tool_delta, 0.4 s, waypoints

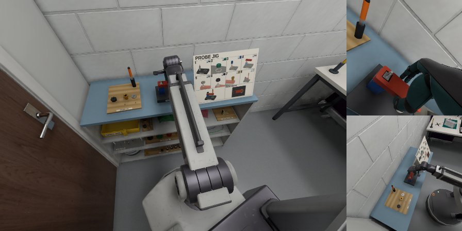R -32 577 696, 5 100 1, -17 -1 99, 44, tips 16 14 122, 25 73 123, 7 73 124, -8 28 65, -18 31 57. Camera 690, 0 81 59, 100 0 0

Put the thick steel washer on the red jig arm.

R499500475500500500511t499499500i499509500m500510499r500502509l501499507
